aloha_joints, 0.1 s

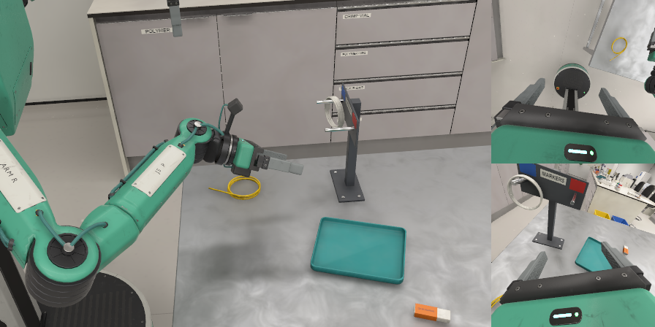R joints 46 50 -64 113 -4 -64 51, 687 -263 1022, 93 -8 -36, 8 -91 41, 110. L joints 106 30 -85 109 -73 98 -99, 496 73 1225, 0 0 -100, 0 -100 0, 110. Torso joints 722. Camera 491 -1160 1698, 9 80 -59, 99 -16 -5
[1.844, 0.522, -1.482, 1.900, -1.273, 1.704, -1.733, 1.00, 0.803, 0.873, -1.120, 1.976, -0.071, -1.116, 0.893, 1.00, 0.722]

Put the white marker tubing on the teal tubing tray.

[1.844, 0.522, -1.482, 1.901, -1.273, 1.704, -1.732, 1.00, 0.876, 0.780, -1.244, 1.948, -0.224, -1.115, 0.961, 1.00, 0.723]
